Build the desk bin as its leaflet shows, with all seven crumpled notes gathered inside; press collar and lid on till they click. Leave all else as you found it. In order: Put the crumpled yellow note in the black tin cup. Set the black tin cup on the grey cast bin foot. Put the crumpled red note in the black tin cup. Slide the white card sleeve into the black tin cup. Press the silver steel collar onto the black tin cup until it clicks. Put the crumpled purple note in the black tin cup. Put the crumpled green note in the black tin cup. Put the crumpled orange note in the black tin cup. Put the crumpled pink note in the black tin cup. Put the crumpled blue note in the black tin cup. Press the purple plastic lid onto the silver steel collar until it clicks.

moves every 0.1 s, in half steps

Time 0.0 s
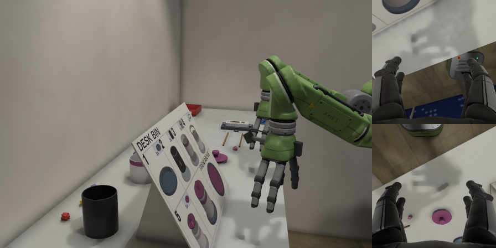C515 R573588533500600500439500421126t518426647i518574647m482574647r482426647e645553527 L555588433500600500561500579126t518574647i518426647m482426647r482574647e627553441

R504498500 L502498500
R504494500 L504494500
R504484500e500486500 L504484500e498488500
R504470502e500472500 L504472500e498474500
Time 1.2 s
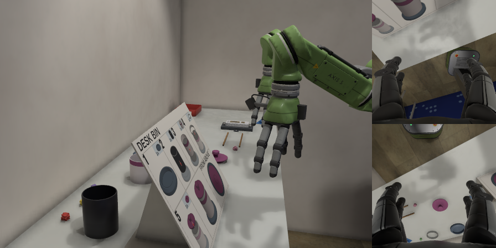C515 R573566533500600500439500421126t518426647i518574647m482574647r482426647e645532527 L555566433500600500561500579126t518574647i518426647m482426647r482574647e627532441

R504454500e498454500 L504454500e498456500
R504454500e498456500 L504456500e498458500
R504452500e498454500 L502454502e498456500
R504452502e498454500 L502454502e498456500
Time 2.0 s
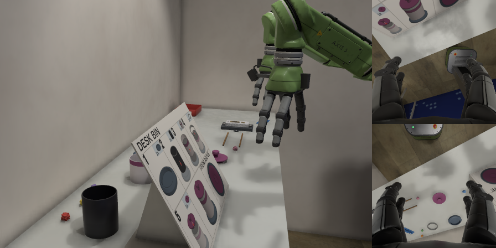C515 R573550533500600500439500421126t518426647i518574647m482574647r482426647e645515527 L555550433500600500561500579126t518574647i518426647m482426647r482574647e627515441

Re500490500 Le498494500
Re500496500 Le498500500
hold
hold
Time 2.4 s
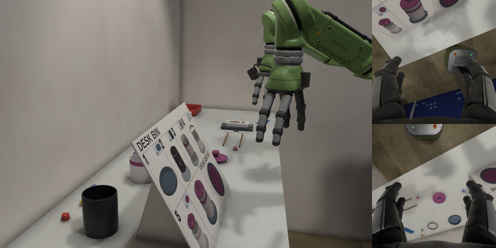C515 R573550533500600500439500421126t518426647i518574647m482574647r482426647e645514527 L555550433500600500561500579126t518574647i518426647m482426647r482574647e627514441

R508498504 L502496502500502500500t500499500i500501500m500501500r500499500
R527504515t500506500i500494500m500494500r500506500 L498492502500508500500t500494500i500506500m500506500r500494500
R547512530t500512500i500489500m500489500r500511500 L490488504500516500500t500488500i500512500m500512500r500488500
R572520547t500511500i500489500m500489500r500511500 L484482509500526502500t500489500i500511500m500511500r500489500
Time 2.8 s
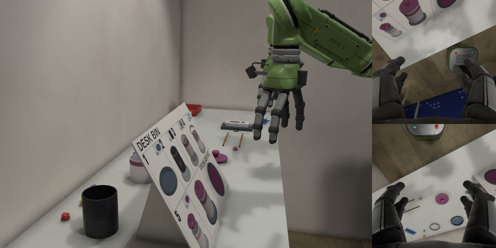C515 R579552537500600500439500421113t518435647i518565647m482565647r482435647e649516529 L553549434501600500567499574113t518565647i518435647m482435647r482565647e626513441

R588522559t500509499i500490499m500490499r500510499 L480478511500532502500t500491500i500511500m500511500r500489500
R597526566t500506500i500496500m500496500r500504500 L480478511500536502500t500494500i500504500m500504500r500496500
R597528566t500502500i500500499m500500499r500499500 L478478509500538500500t500495500i500504500m500504500r500496500
R595530566t500504502i500485501m500485501r500515501 L478478509500538500500t500502501i500506501m500506501r500494501
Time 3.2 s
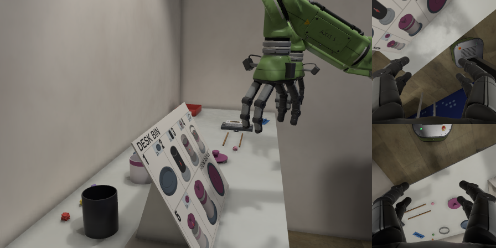C515 R598557551499600500439499421101t518442647i518559647m482559647r482440647e666522533 L548544436501600500584499554098t518556647i518443647m482443647r482557647e621509442

R593530566t500497500i500498500m500498500r500502500 L476478509500536502500t500490502i500526500m500526500r500474500
R593530564t500501500i500496500m500496500r500502500 L476480509500536502500t500499499i500501499m500501499r500499499
R595530566t500500499i500506499m500506499r500495499 L478480509500536502500t500493499i500507499m500507499r500493499
R597530566 L478478509500538502500t500503498i500488499m500488499r500512499
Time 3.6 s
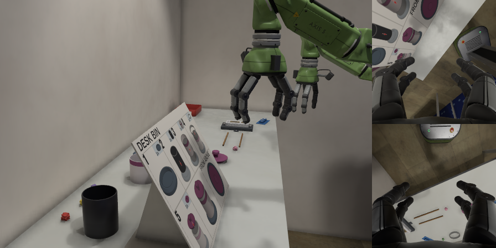C515 R616563564499600500439499421096t518443647i518555647m482555647r482444647e681528535 L543541438500600500595500530082t518552647i518453647m482453647r482547647e616504442

R597530566i500503500m500503500 L478478509500538502500
R595530568 L478476509500536500500
R595530566 L478478509500536500500t500501500
R593528564 L478480509500536502500i500499500m500499500r500501500
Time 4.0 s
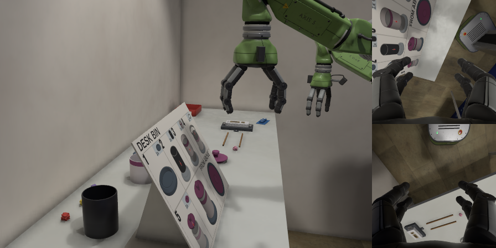C515 R635569578500600499439499421098t518443647i518557647m482557647r482443647e693532535 L538537440500600500600500504094t518555646i518445647m482445647r482555647e611499442

R586528559 L478482509500532502500
R570522547 L484484507500524502500
R549514534 L490488504500518500500
R527508519 L496492502500510500500
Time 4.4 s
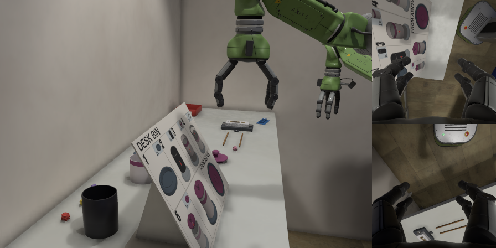C515 R648573587500600500439500421098t518443647i518557647m482557647r482443647e699534535 L534534441500600500599500487094t518555646i518445647m482445647r482555647e608496443

Re512456490
Re510456490
Re510456490
Re510456490 L504498500
Re510458490
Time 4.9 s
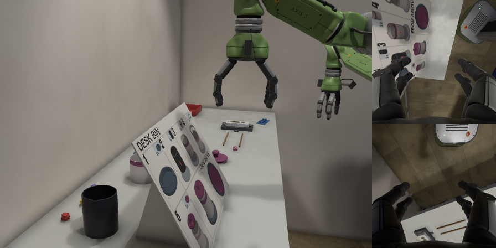C515 R648573587500600500439500421098t518443647i518557647m482557647r482443647e699535535 L534534441500600500599500487094t518555646i518445647m482445647r482555647e607496443

R504498500
Re512456490
hold
Re510458490
Re510458490
Re510458490
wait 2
B501500501
B505500502
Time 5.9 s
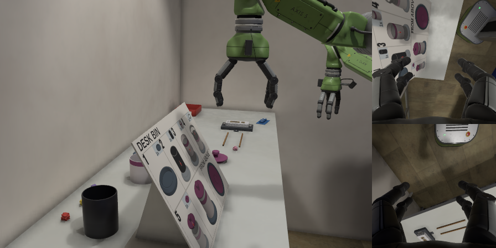C515 R648573587500600500439500421098t518443647i518557647m482557647r482443647e699534535 L534534441500600500599500487094t518555646i518445647m482445647r482555647e607496443

B510499505
L500500502 B516498507
B522498510
R500502504 B528498512
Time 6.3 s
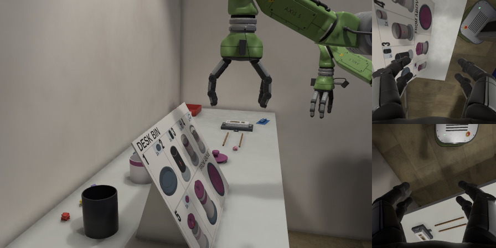C515 R640573590500600500441500419098t518443647i518557647m482557647r482443647e694534539 L530534442500600500599500490094t518555646i518445647m482445647r482555647e603496445

B533498515
B537497517
B542497520
B546497521
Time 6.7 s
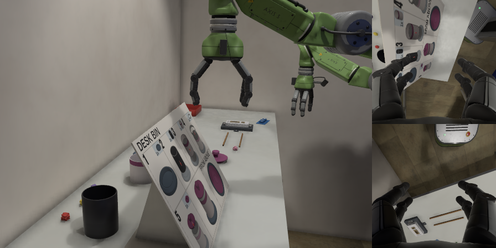C515 R625573597500600500444500417098t518443647i518557647m482557647r482443647e679534549 L521534444500600500600500494094t518555646i518445647m482445647r482555647e593496451

B550497523
B552496524
B555496525
B557496526
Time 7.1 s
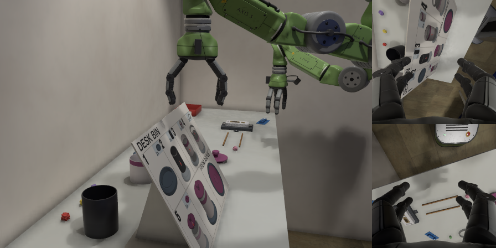C515 R597573607500600500451500413098t518443647i518557647m482557647r482443647e658534561 L505534446500600500600500502094t518555646i518445647m482445647r482555647e579496458

B560496527
B561496528
B561496528
B561497528
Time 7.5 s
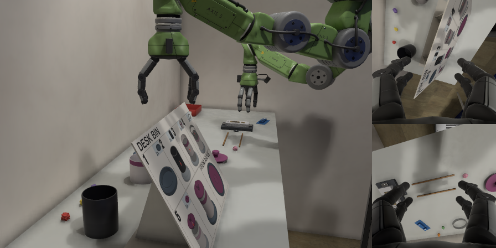C515 R571573614500600500457500410098t518443647i518557647m482557647r482443647e632534574 L490534447500600500600500509094t518555646i518445647m482445647r482555647e561496465

B561496528
B560496528
B558496527
B555497525
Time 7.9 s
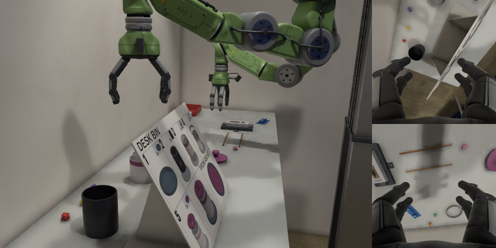C515 R537573620500600500465500406098t518443647i518557647m482557647r482443647e605534585 L472534447500600500598500517094t518555646i518445647m482445647r482555647e543496470

B553497524
B550497523
B546496522
B542497519
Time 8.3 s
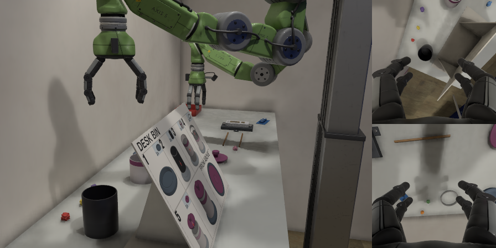C515 R515573623501600500471500404098t518443647i518557647m482557647r482443647e582534592 L460534446500600500597500523094t518555646i518445647m482445647r482555647e528496473

B538497517
B533498515
B528498513
B523498511
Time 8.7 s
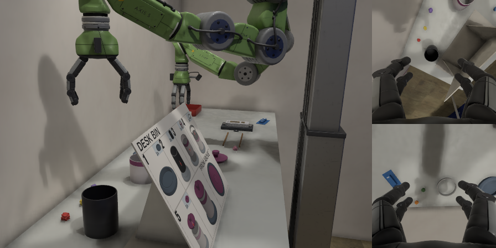C515 R496573624501600500476500403098t518443647i518557647m482557647r482443647e566534596 L450534444500600500596500528094t518555646i518445647m482445647r482555647e518496475

B517498508
B511499506
B506500502
hold
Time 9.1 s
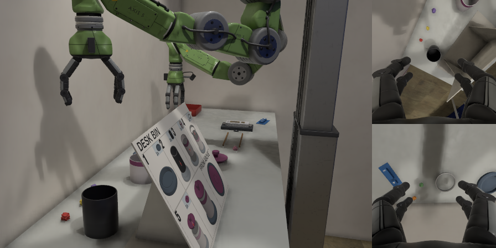C515 R491573624500600500477500403098t518443647i518557647m482557647r482443647e560534597 L447534444500600500596500529094t518555646i518445647m482445647r482555647e514496476

hold
hold
hold
hold
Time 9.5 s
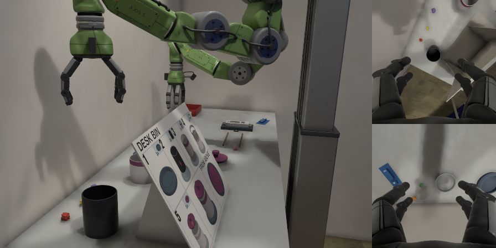C515 R492573624500600500477500403098t518443647i518557647m482557647r482443647e560534597 L448534444500600500596500529094t518555646i518445647m482445647r482555647e513496476

L498512506500508500500t500495500i500504500m500504500r500496500
L494524509499518502500t500490500i500509500m500509500r500491500
L492538514497528501500t500489500i500512500m500512500r500488500
L490544515497534503500t500492500i500512500m500512500r500488500
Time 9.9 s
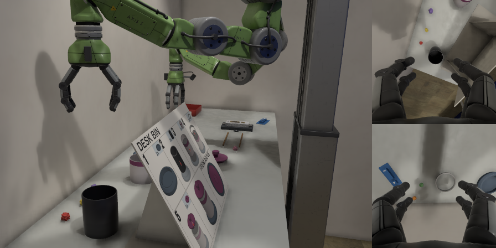C515 R491573624500600500477500403098t518443647i518557647m482557647r482443647e559534597 L446540446500600499599500515074t518544646i518455647m482455647r482545647e513499476

L489548517497536503500i500512500m500512500r500488500
L489548517497536503500t500497500i500512500m500512500r500488500
L489550517497538503500t500495500i500512500m500512500r500488500
L487548516497538503500t500491500i500512500m500512500r500488500
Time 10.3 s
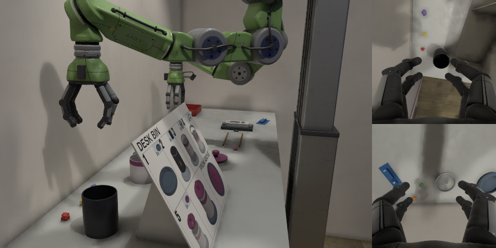C515 R491573624500600500477500403098t518443647i518557647m482557647r482443647e560534597 L443549448498600498600502492057t518540646i518467647m482467647r482533647e513506478

L487546516497538503500t500488500i500505500m500505500r500495500
L490544515497536503500t500488500i500505500m500505500r500495500
L490544515497536503500t500497499i500507498m500507498r500493498
L490544515497538503500t500487496i500524492m500524492r500476492
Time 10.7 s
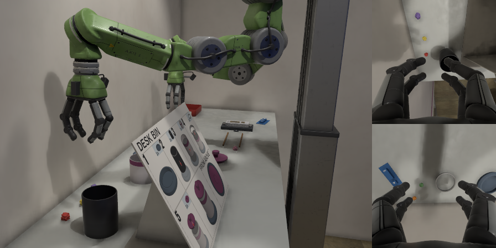C515 R491573624500600500477500403098t518443647i518557647m482557647r482443647e560534597 L440560452496600496593502462034t518528646i518478646m482478646r482522646e514511480

L490546515498538504500t500499500i500501500m500501500r500499500
L490544515498538504500t500489498i500510497m500510497r500490497
L490544515497538503500t500503502i500488504m500488504r500512504e501514507
L490544515497536503500e501510507
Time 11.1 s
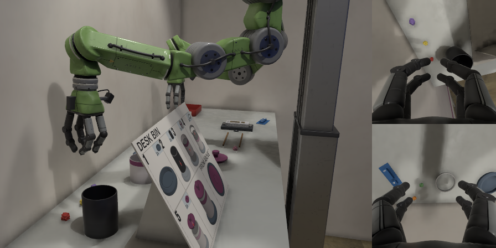C515 R491573624500600500477500403098t518443647i518557647m482557647r482443647e560534597 L437570455493600496579503438023t518521645i518482645m482482645r482518645e514514482

L490546515497536503500
L488544514497538503500
L488544514497538503500
L488544514498538504500
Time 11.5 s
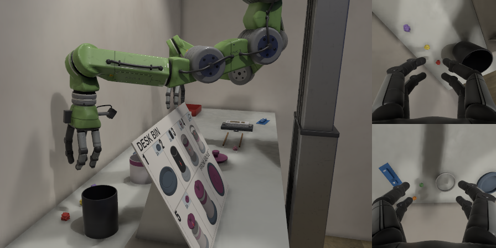C515 R491573624500600500477500403098t518443647i518557647m482557647r482443647e560534597 L434578457491600496562502422033t518524646i518476647m482476647r482524647e513517483

L489546517498538504500
L490546515496536505500
L488548514496536505500
L489548517497538503500
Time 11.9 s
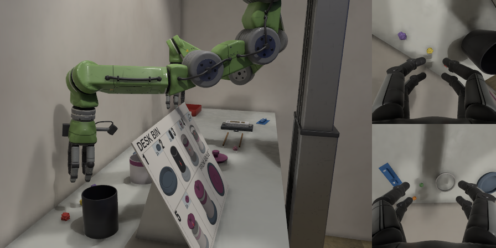C515 R491573624500600500477500403098t518443647i518557647m482557647r482443647e560534597 L431590461488599497536501407033t518524646i518476647m482476647r482524647e512520483

L489548517497536503500
L488544514498532504500
L491536511499526502500
L494524509499520502500
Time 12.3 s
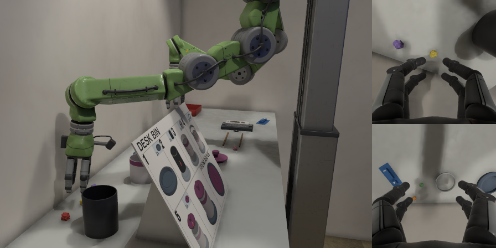C515 R491573624500600500477500403098t518443647i518557647m482557647r482443647e560534597 L428599463487599498515500401033t518524646i518476647m482476647r482524647e510522484

L498512504
hold
L502498501499500502500
hold
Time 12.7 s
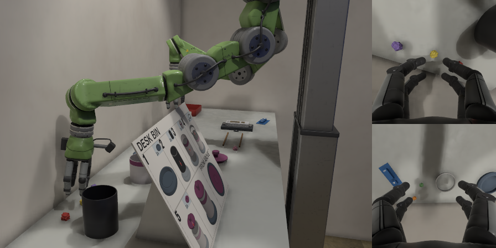C515 R491573624500600500477500403098t518443647i518557647m482557647r482443647e560534597 L428600464486599499512500401033t518524646i518476647m482476647r482524647e510522484

L502500501
L500518500
L497538501
L499546502
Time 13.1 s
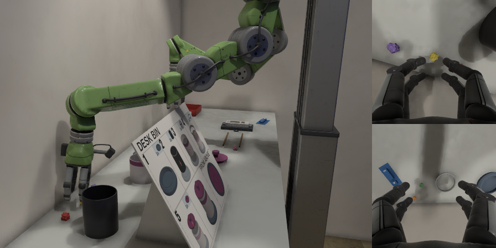C515 R491573624500600500477500403098t518443647i518557647m482557647r482443647e560534597 L427605464486599498512500401033t518524646i518476647m482476647r482524647e508523483

L499538502
L502522501
hold
hold
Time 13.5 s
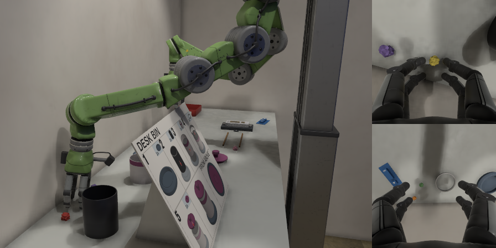C515 R491573624500600500477500403098t518443647i518557647m482557647r482443647e560534597 L427610464486599498512500401033t518524646i518476647m482476647r482524647e507524483

Lt500498500i500503500m500503500r500497500
Lt500492500i500509500m500509500r500491500
Lt500488500i500512500m500512500r500488500
Lt500494500i500505500m500505500r500495500
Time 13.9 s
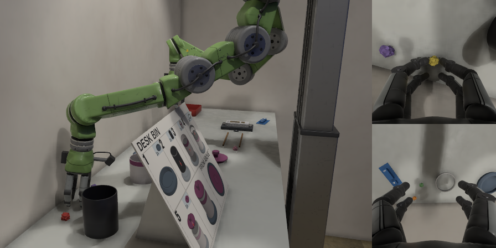C515 R491573624500600500477500403098t518443647i518557647m482557647r482443647e560534597 L427609464486599498512500401017t518516647i518483647m482484647r482516647e507524483

Lt500497499i500507498m500506498r500494498
Lt500494497i500512495m500510496r500490496
Lt500491496i500516493m500513494r500487494
Li500514494
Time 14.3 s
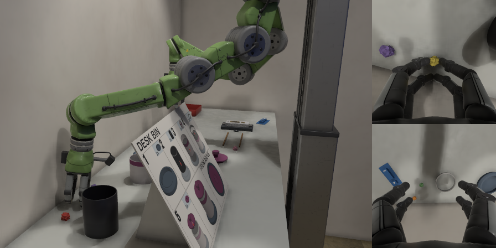C515 R491573624500600500477500403098t518443647i518557647m482557647r482443647e560534597 L427609464486599498512500401015t518516646i518485646m482494643r482506643e507524483

Lt500489496i500515494m500507497r500493497
Lm500506498r500494498
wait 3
L504496500
hold
hold
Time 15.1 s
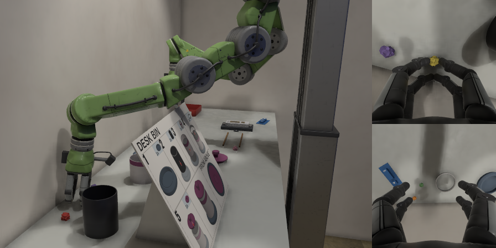C515 R491573624500600500477500403098t518443647i518557647m482557647r482443647e560534597 L427609464486599498512500401014t518515646i518485646m482494643r482506643e508524483

hold
L503474499500504500500
L505446498500506500500
L511418489500512500500
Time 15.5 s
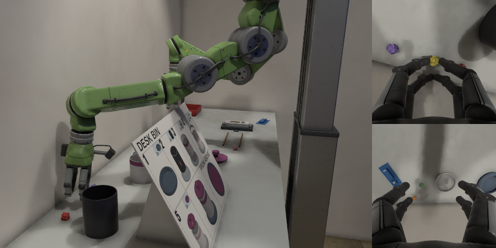C515 R491573624500600500477500403098t518443647i518557647m482557647r482443647e560534597 L427602463486599499509500400014t518515646i518485646m482494643r482506643e509523483

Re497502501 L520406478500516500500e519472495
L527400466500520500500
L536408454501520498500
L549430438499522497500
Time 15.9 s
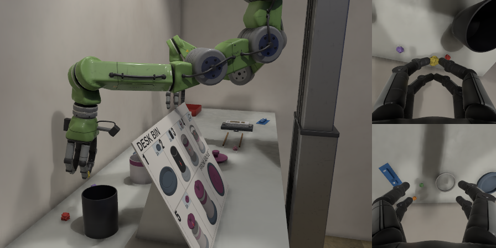C515 R491573624500600500477500403098t518443647i518557647m482557647r482443647e560535597 L432585457485599501497500400014t518515646i518485646m482494643r482506643e514518482

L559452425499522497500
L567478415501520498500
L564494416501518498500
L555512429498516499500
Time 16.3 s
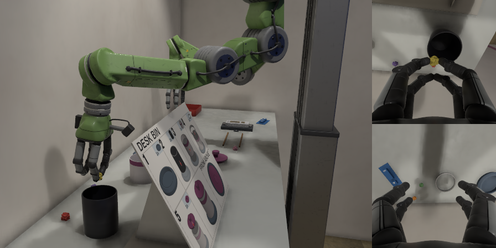C515 R491573624500600500477500403098t518443647i518557647m482557647r482443647e559535597 L446580439486599503481500402014t518515646i518485646m482494643r482506643e521517477

L540526449498512499500
L524536473
L511536489i500507498m500507498r500493498
L505522498t500501500i500501500m500502499r500498499
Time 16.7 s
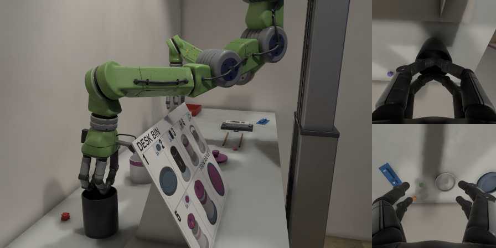C515 R491573624500600500477500403098t518443647i518557647m482557647r482443647e559535597 L450586434487599503478500403000t518508644i518495642m482494643r482506643e523519475

Lt500507502i500492503m500493502r500507502
Lt500511503i500486504m500487503r500513503
Li500486504m500488503r500512503
hold
